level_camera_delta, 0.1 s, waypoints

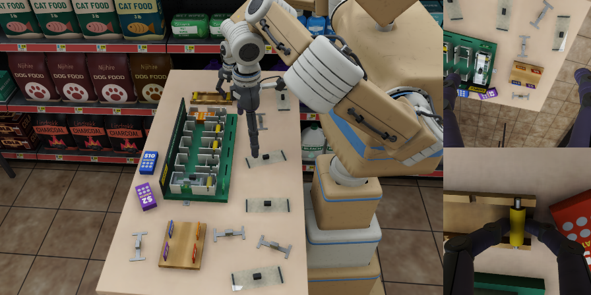R -32 1028 1279, -9 100 2, 99 9 -12, 11, tips 0 -14 146, 0 14 146. L 24 639 663, 0 100 0, 19 0 -98, 126, tips 0 75 146, 0 -74 147. Base. Camera 1051, -4 72 69, 100 6 0

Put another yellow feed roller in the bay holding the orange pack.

R500494500500500500489t500516493i500477489 L500500500 B500500500
